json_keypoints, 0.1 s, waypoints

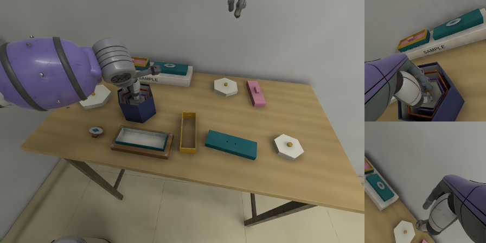R 618 -222 1153, 1 0 -100, 100 0 1, 15, tips 15 26 124, 15 67 125, 6 44 74, -10 40 66. L 586 77 916, 0 0 -100, -99 -16 0, 4, tips 15 -37 124, 24 -54 125, 6 -57 125, -10 -42 56. Base. Camera 168 -12 1284, 62 -10 -78, -16 -99 0
{"right": {"points": [616.8, -221.8, 1272.7, 600.4, -222.2, 1152.6, 635.1, -222.2, 1152.9], "thumb": [14.7, 25.7, 124.3], "index": [15.2, 67.3, 125.3], "middle": [6.4, 43.5, 74.0], "ring": [-9.9, 40.2, 66.1]}, "left": {"points": [586.0, 76.8, 1036.4, 574.5, 74.8, 916.4, 597.8, 78.5, 916.4], "thumb": [15.1, -37.1, 124.3], "index": [23.9, -54.5, 125.3], "middle": [6.5, -56.9, 125.4], "ring": [-10.0, -42.3, 55.7]}, "base": [0.0, 0.0, 0.000]}

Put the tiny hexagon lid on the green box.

{"right": {"points": [617.6, -221.9, 1274.0, 601.2, -222.4, 1153.9, 635.9, -222.3, 1154.1], "thumb": [14.8, 25.6, 124.3], "index": [15.2, 67.4, 125.3], "middle": [6.3, 43.5, 74.1], "ring": [-9.9, 40.2, 66.2]}, "left": {"points": [588.6, 77.3, 1033.8, 578.2, 74.9, 913.9, 598.0, 78.0, 913.8], "thumb": [16.9, -51.1, 119.7], "index": [22.2, -47.0, 122.7], "middle": [6.0, -49.2, 121.8], "ring": [-10.0, -42.4, 55.6]}}
